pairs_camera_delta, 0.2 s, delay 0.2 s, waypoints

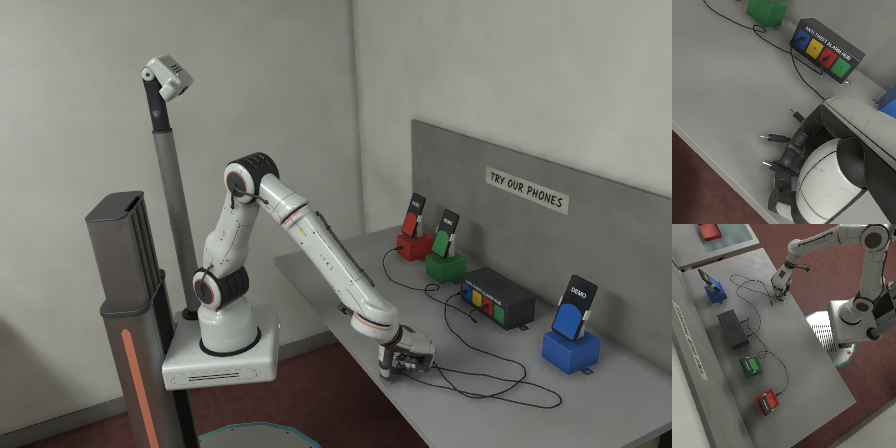R 155 376 1411, -6 87 48, 76 -27 59, 0, tips 25 52 154, 26 78 156, 9 61 101, -14 58 90, -30 56 81. Base. Camera 1697, -7 -92 -38

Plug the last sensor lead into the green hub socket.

position x=+0 y=+1 z=-1 thumb thumb_x=+2 thumb_y=+20 thumb_z=-10 index index_x=+4 index_y=-19 index_z=-11 middle middle_x=+0 middle_y=+0 middle_z=-7 ring ring_x=+0 ring_y=+1 ring_z=-6 little little_x=+1 little_y=+2 little_z=-5 | base forward=+0 left=+0 turn_left=+0.0
